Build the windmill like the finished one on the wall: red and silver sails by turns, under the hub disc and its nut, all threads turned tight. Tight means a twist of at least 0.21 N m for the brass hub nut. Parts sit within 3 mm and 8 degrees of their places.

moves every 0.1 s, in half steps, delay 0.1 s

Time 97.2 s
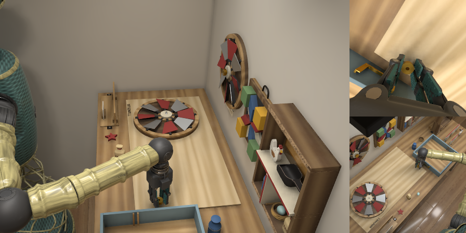C535 R494752485502600500587498550027e398691412

R501440547493482477500e500498500
R502452570491474472500e507486504
R502466594491466470500e520462517
R503480611492458474500e532442530
R503488617493454483500
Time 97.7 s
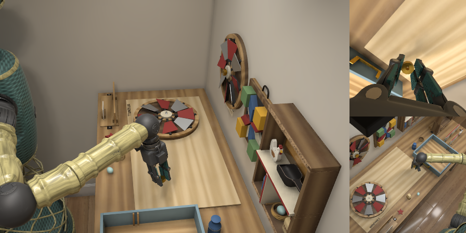C535 R496740505527596496567484572027e403681416

R504496620494454492500
R504500620495454496500
R503502617494454500500e562432572
R503502615494454500500e563444576
R504502620494452500500e561446582
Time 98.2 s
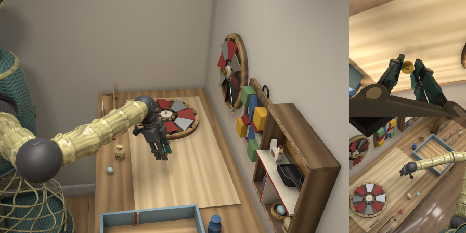C535 R497740538532595501530489595027e420661435

R503500621494452498500e559450587
R503498621494454498500e557458589
R502500619492454497500e556466591
R502502619492454497500e553472592
R504500620493454496500e549478593
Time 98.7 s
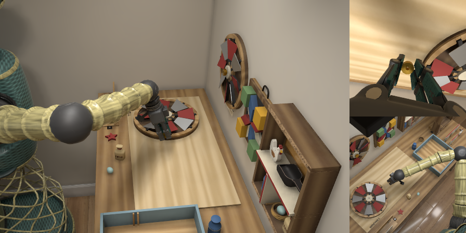C535 R498740571531595508485497599027e436649461

R504498620493454496500e545484593
R505498618492454497500e544488595
R505502618491454501500e543494599
R505504618489454509500e545504606
R505506611485456518500e546514615
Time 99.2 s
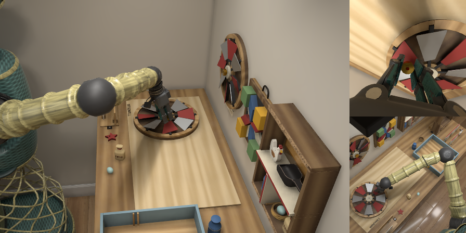C535 R499741604525596511444505583027e449647489

R502510596483462526500e543522611
R500514576482470528500e536530601
R500512551486480523500e525528576
R499508529490488516500e516520552
R498502512496494507500
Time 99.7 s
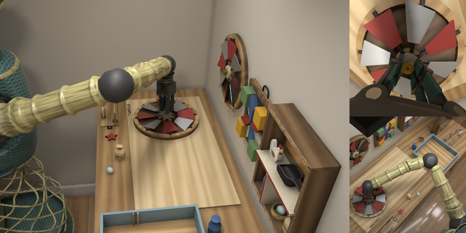C535 R499744622501600501425501566027e457653513

R499500504
hold
hold
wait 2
R501500498
hold
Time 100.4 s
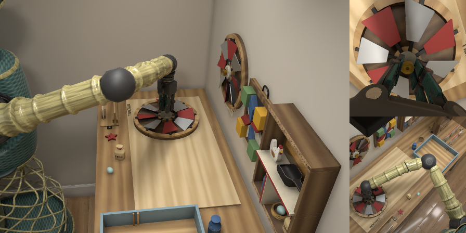C535 R499744622501600500424500565027e458653514

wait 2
R500500500
R500504500499500502500
R500506500
R500508500
R498506499
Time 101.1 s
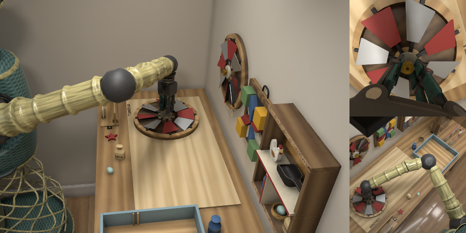C535 R499745622500600500424500565027e458654514

R498506499
R500508500
R500510500
R500508500
R500508500
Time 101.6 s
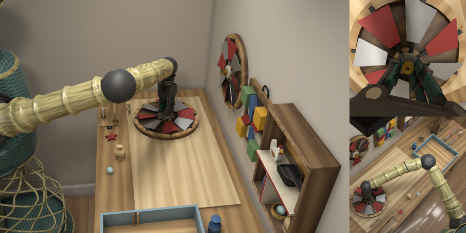C535 R499748622500600500424500565027e458655515

R500498500
hold
hold
hold
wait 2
R500500500500520500500
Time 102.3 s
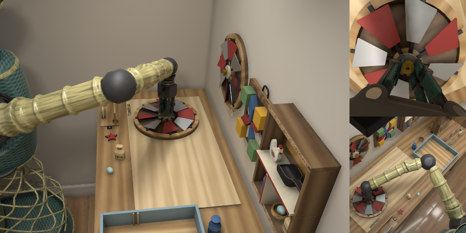C535 R499748622500600500424500565027e458655515

R500500500500544500500
R500500500500570500500e492478512
R500500500498592499500
R500500500498602499500e485468518
R500500500500606500500
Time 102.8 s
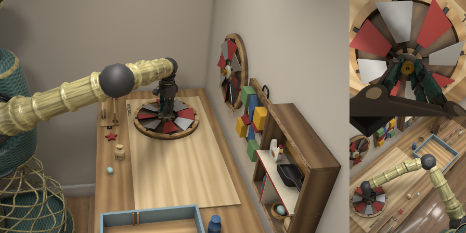C535 R499748622500600500475500597027e456648518

R501500498501608498500
R501500498498608499500e480460529
R501500498498608499500
R501500498498608499500e476460534
R501500498498608499500
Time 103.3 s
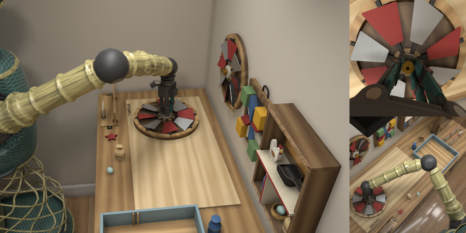C535 R499748622500600501570499571027e450638526

R501500498498608499500
R501500498498608499500e470458545
R501500498498606499500
R501500498498606499500
R501500498498608499500
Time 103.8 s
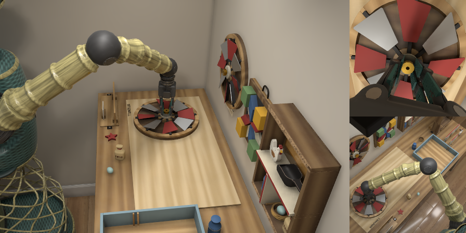C535 R499748622500600501597500477027e442626538

R501500498498608499500e464466557
R501500498498608499500
R501500498498608499500
R501500498498608499500
R503500499498608499500e459478566
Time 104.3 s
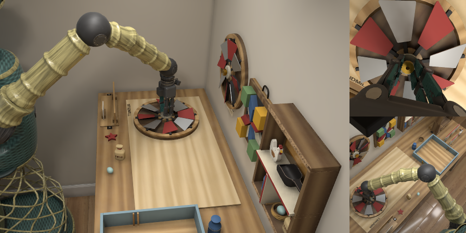C535 R499748622500600501529501404027e431618554

R503500497498608499500
R503500497498608499500
R503500497498608499500
R503500497498606499500
R503500497499606497500e454500575
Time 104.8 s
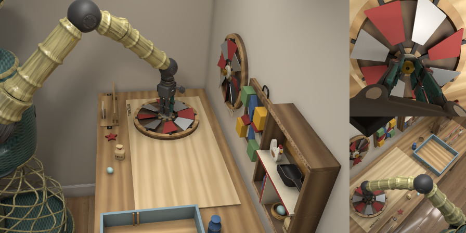C535 R499748622499600501433500426027e420615573

R503500497497608497500
R503500499496604499500
R503500499498566499500
R503500499499524497500e491502514
R503500497
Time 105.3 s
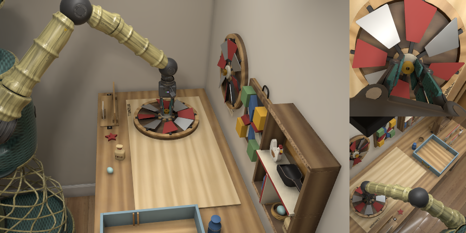C535 R499748622500600500400500498027e412616587

hold
R500500500500500500500
hold
hold
hold
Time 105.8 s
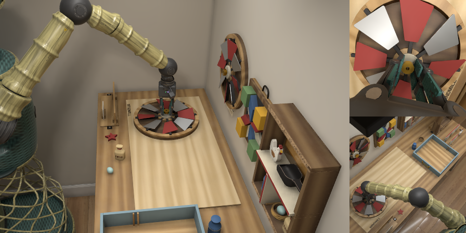C535 R499748622500600501400500499027e412616586

R500500500500500500500
hold
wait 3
R501500498498476499510e515496475
R503500499498452499500
R503500499500430500500
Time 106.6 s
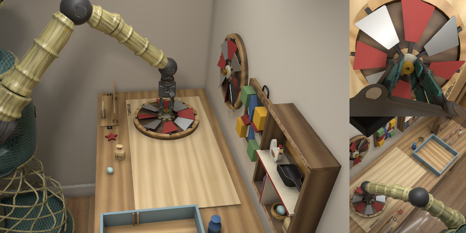C535 R499748622500600500401500487037e414615582

R500500500500408500500
R497500501500398500500e543498428
R498500499499398502500
R500500500499398502500
R499500502500398500500
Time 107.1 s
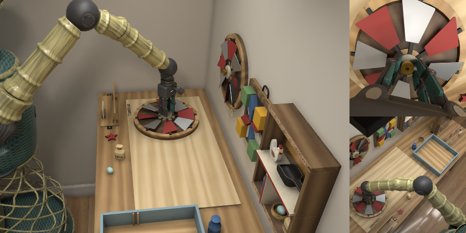C535 R499748622500600500448500415037e425616564

R500498500500398500500
R498498499500398500500e543522430
R500500500499398502500
R500500500499396502500
R499498502500398500500
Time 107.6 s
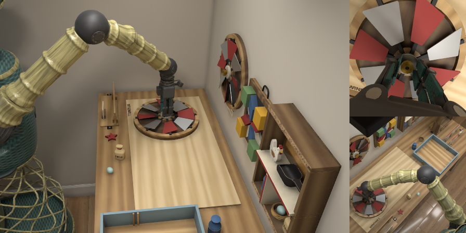C535 R499748622500600499543499410037e436621547

R497500501502398501500
R498500499500398500500e539538441
R500502500500398500500
R500500500499398502500
R500498500499396502500
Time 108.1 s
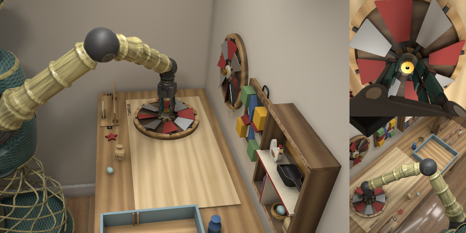C535 R499748622500600500599500486037e445631532

R499500502500396500500
R497502501500398500500e528540461
R497500501500398500500
R500500500500398500500
R500500500500398500500e521540469
